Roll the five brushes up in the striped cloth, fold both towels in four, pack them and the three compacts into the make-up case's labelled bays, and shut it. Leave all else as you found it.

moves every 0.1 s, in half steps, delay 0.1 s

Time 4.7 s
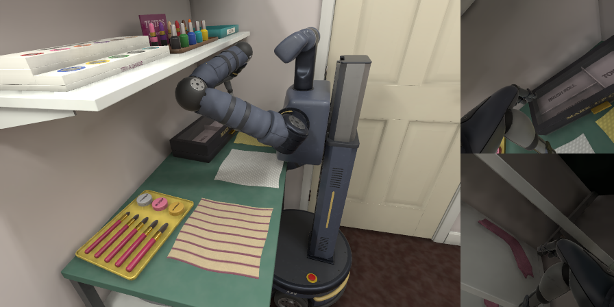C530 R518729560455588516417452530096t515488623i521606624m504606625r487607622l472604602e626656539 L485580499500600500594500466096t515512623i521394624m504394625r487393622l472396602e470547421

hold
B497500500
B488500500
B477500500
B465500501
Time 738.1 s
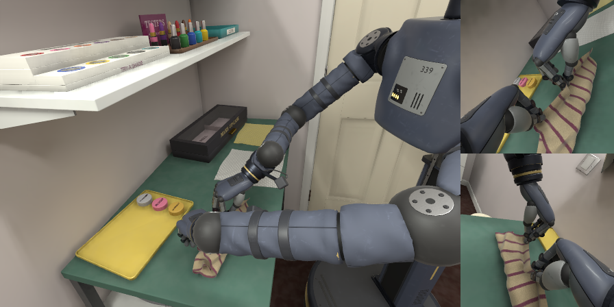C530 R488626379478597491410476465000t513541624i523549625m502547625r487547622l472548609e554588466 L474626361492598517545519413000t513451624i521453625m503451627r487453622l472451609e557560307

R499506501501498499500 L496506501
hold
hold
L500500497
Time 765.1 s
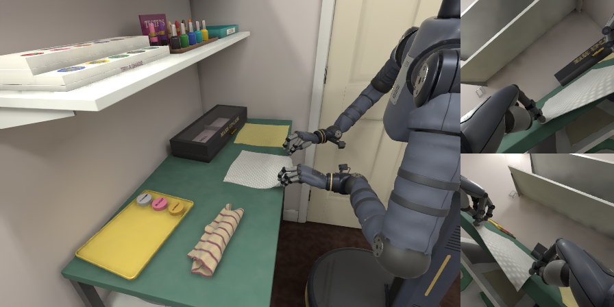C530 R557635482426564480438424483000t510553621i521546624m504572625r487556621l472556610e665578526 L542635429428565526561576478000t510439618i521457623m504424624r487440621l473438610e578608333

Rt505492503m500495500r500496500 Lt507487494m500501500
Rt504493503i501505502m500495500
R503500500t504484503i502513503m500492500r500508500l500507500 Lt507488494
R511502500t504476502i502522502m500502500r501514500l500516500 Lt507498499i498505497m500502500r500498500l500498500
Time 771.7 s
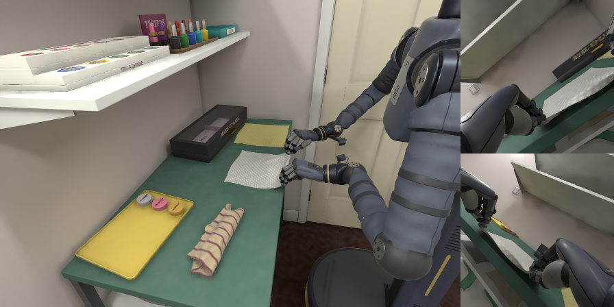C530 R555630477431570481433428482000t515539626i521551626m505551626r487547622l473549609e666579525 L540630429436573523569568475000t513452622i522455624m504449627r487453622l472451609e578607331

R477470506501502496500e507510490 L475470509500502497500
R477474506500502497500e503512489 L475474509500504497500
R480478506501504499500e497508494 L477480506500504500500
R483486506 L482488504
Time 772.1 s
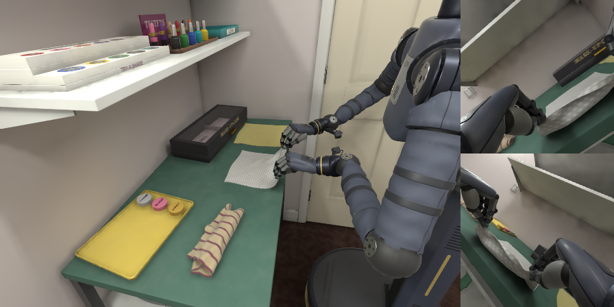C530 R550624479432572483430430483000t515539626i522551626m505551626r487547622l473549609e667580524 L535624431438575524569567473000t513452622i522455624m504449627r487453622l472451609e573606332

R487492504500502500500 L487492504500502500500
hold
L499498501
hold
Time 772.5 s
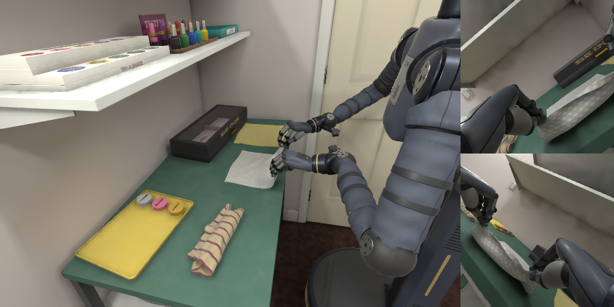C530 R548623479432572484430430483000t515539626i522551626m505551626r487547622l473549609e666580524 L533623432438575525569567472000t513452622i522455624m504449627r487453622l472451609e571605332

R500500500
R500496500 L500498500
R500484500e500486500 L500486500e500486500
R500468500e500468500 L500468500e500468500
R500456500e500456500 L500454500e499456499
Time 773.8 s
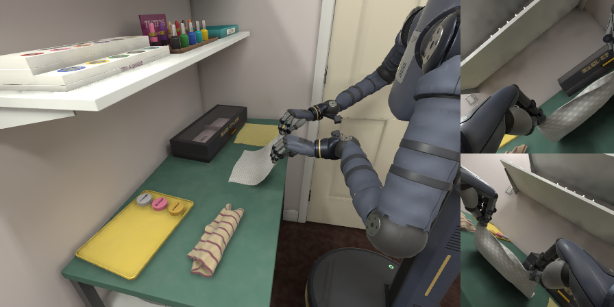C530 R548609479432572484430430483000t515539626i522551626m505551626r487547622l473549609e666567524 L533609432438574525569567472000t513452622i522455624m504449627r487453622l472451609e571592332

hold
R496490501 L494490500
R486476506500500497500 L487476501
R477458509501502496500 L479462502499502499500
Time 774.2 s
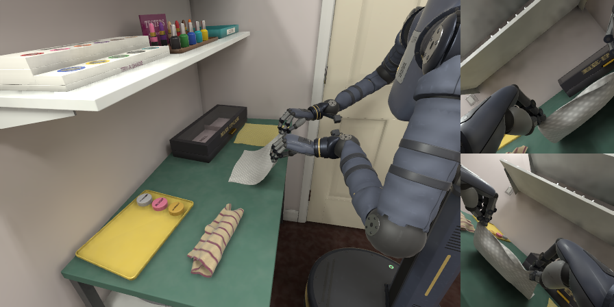C530 R547608480432572484430431484000t515539626i522551626m505551626r487547622l473549609e666567524 L532607432438574525569567472000t513452622i522455624m504449627r487453622l472451609e570592332

R475448511501504493500 L472450503499504496500
R476446510501506493500 L467446504499508496500
R479448507501508493500 L466446506499510499500
R486452506503508494500 L465450507499510499500e456478499
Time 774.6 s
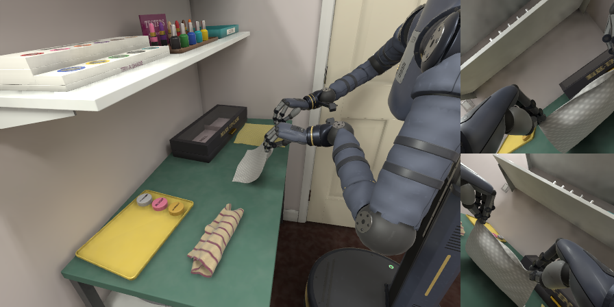C530 R542597482435575487427434485000t515539626i522551626m505551626r487547622l473549609e658558532 L526597433441576527569565469000t513451622i522455624m504449627r487453622l472451609e566590332

R490456504501510496500 L466456509499510499500e455476497
R497460500500512497500 L462460510500512500500
R501462496500514500500 L460464512500516500500
R506464491500518500500 L459464513500518500500
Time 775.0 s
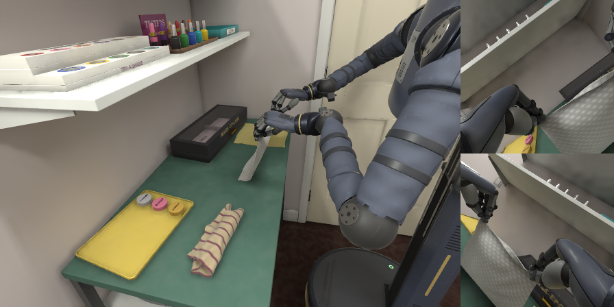C530 R541588483436577493424436491000t515540626i522552626m505551626r487547622l473549609e653551536 L519588436444577531567564463000t513451622i522455624m504448627r487453622l472451609e557585332

R507466487500520500500 L459464516500522500500
R510468484500524500500 L456468519500526500500
R511470480500526500500e469522492 L455472520500528500500
R511474477500528500500 L455476520500528500500
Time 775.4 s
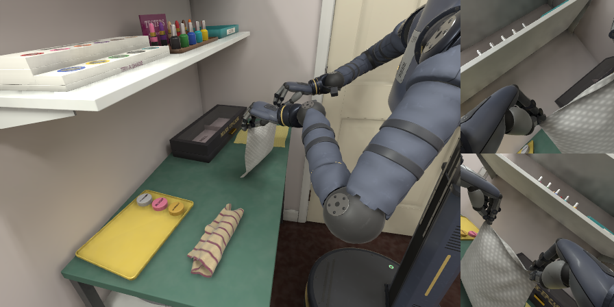C530 R542581480436577503423436503000t515540626i522552626m505551626r487547622l473549609e651553535 L510581440450577540560564452000t513451622i522455624m504448627r487453622l472451609e547577329

R511478477500528500500 L458478520501530499500
R514484477500528500500 L463484517501530499500e463448483
R514488477501526499500 L469488517501528501500e466450486
R513492476501526499500 L473492519501526501500
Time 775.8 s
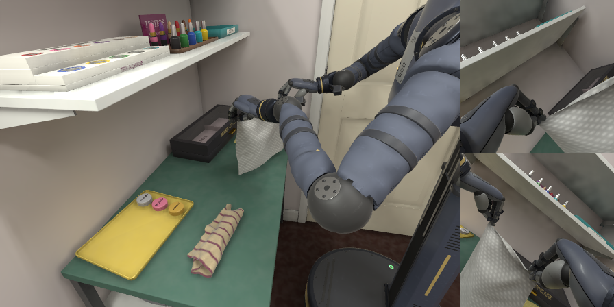C530 R545577476438577515426436519000t515540626i522552626m505551626r487547622l473549609e642561531 L502577444460577550548564440000t513451622i522455624m504449627r487453622l472451609e539567326

R511494472500526500500 L473496521500526500500
R511496469500526500500 L475498523500526500500
R511496469503526500500 L479496524500524500500
R511498466503526500500 L483498526500524500500
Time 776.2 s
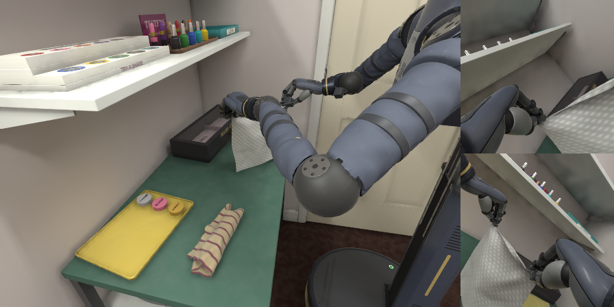C530 R548575469442577528431436534000t515540626i522552626m505551626r487547622l473549609e629576517 L498575451471576558534565432000t513451622i522455624m504449627r487453622l472451609e531556326

R510498465500526500500e461558417 L486500526500524500500
R505498463500526500500e473560405 L486500526500524500500
R503500463500526500500e480554401 L490500527500524500500
R501500462501524499500e481544400 L492502528499524501500
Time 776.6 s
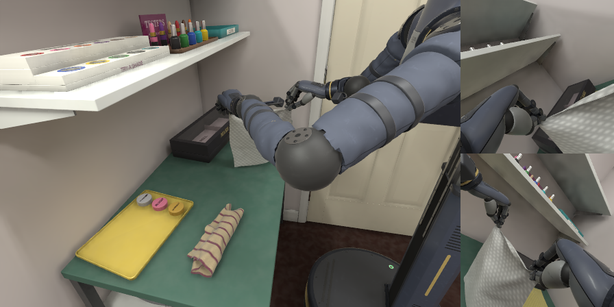C530 R549575462448576539439436546000t515540626i522552626m505551626r487547622l473549609e622588498 L496575457482576562522565427000t513451622i523455624m504449627r487453622l472451609e524545331

R500500460501524499500e484538400 L493504530499524501500
R496500462500524500500e490530402 L499504530499522499500
R496502465499522501500e495524411 L502504527499520499500
R496502470500516500500e500516429 L502502521500516500500
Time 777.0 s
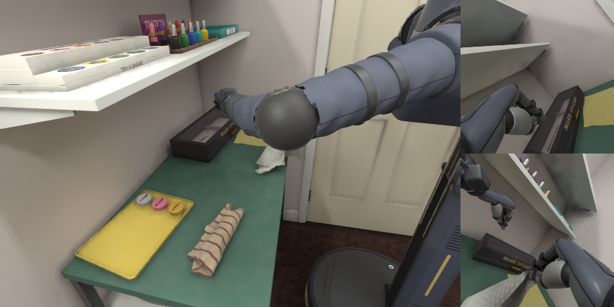C530 R549575455455577546446436555000t515540626i522552626m505551626r487547622l473549609e620594482 L495575462491577564511564424000t513451622i523455624m504449626r487453622l472451609e519535337

R496500479500510500500e501510448 L501500516500510500500t502502501i498497500m500502498r500496500l500496500
R497500489500506500500e503504469 L501500507500506500500
Li498499500
L501500501t504487494i498508497m501507496
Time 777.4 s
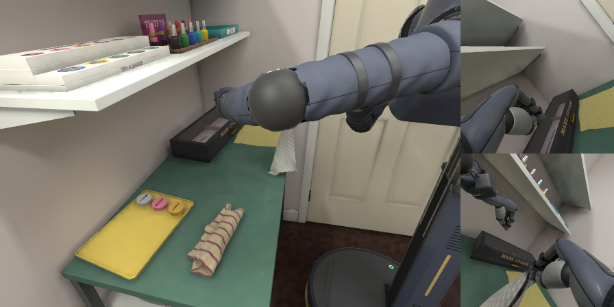C530 R548576451459577549450436559000t515540626i522552626m505551626r487547622l473549609e620596470 L496576465496576564506565424000t512451622i521452624m504448626r487450622l472448609e516529343

Lt503496498i500503499m500504498
Lt502504501i501498501m500502499
L500500500t502505501i502497501
Lm500501499
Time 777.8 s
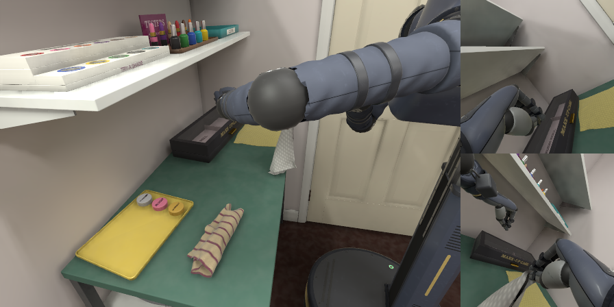C530 R548576451459577549450436559000t515540626i522552626m505551626r487547622l473549609e620596470 L496576465496576564505565424000t512451621i522452625m503448626r487449622l472447609e516529343

Lt501504500i501498501
Lm500501500
L500500500i501498501
Lt500504501i501497501
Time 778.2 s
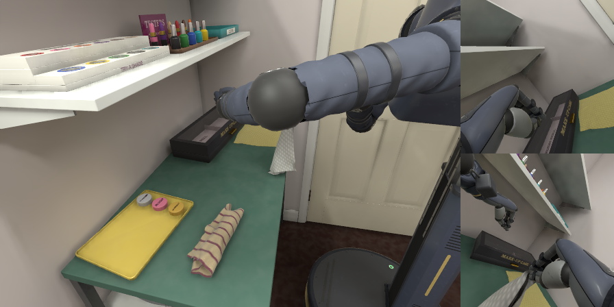C530 R548576451459577549450436559000t515540626i522552626m505551626r487547622l473549609e620596470 L496576465495576564506565424000t512453621i522452625m503448626r487449622l472447609e516529343

hold
Li501497501
hold
Li502497501m500499500
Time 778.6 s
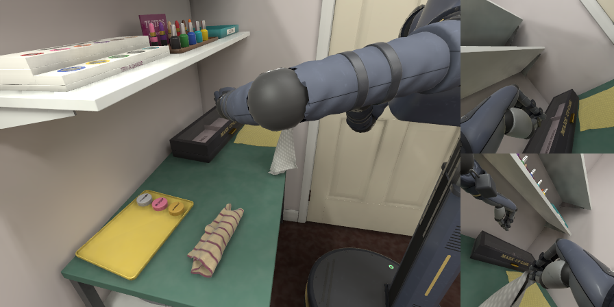C530 R548576451459577549450436559000t515540626i522552626m505551626r487547622l473549609e620596470 L496576465495576564506565424000t512453621i523452625m503449626r487449622l472447609e516529343

Lt499504500
Li501497501
hold
Lt499502501i499500500
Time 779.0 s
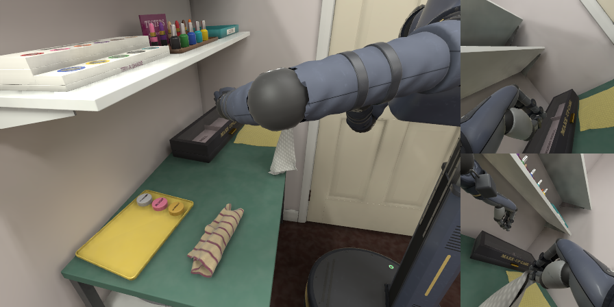C530 R548576451459577549450436559000t515540626i522552626m505551626r487547622l473549609e620596470 L496576465495576564506565424000t512456620i524449626m503448626r487449622l472447609e516529343

Lt500494498i498505498m500503499
Lt501485494i498510496m500505498
Lt502480491i498512495m500507497
Lt501487494i498506497m501505497
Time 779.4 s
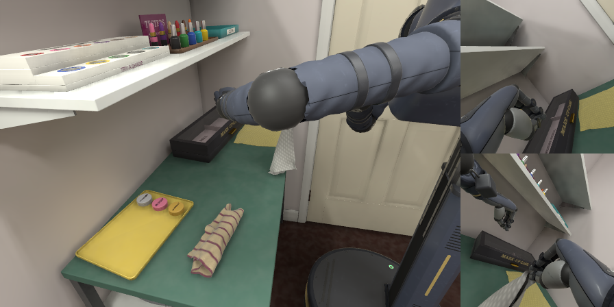C530 R548576451459577549450436559000t515540626i522552626m505551626r487547622l473549609e620596470 L496576465495576564506565424000t512453620i524453624m502448626r487449622l472447609e516529343

Lt500498499i498499500m501503498
Lt498509503i499493502m502501499
Li500495502
hold
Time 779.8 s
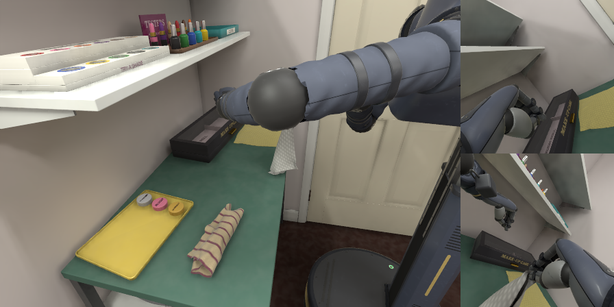C530 R548576451459577549450436559000t515540626i522552626m505551626r487547622l473549609e620596470 L496576465495576564506565424000t513449618i522454624m502448626r487449622l472447609e516529343

hold
Lt497507502
Li501496502
Lt497507502i502496502
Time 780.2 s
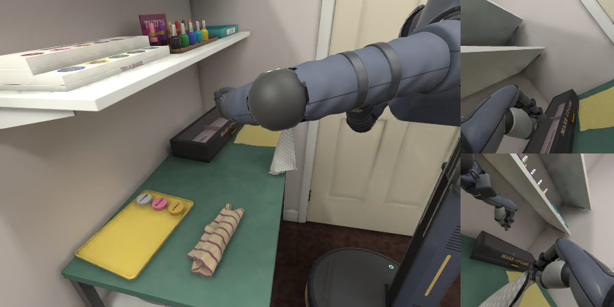C530 R548576451459577549450436559000t515540626i522552626m505551626r487547622l473549609e620596470 L496576465495576564506565424000t513450618i522453624m503447626r487449622l472447609e516529343

Lt497507502
hold
hold
Li502496502
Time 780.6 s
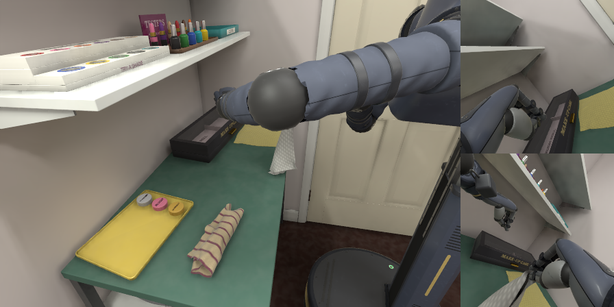C530 R548576451459577549450436559000t515540626i522552626m505551626r487547622l473549609e620596470 L496576465495576564506565424000t513451618i523453625m503447626r487449622l472447609e516529343

Lm501503499
hold
Li500498501
Lt498502500i499500500m500502499
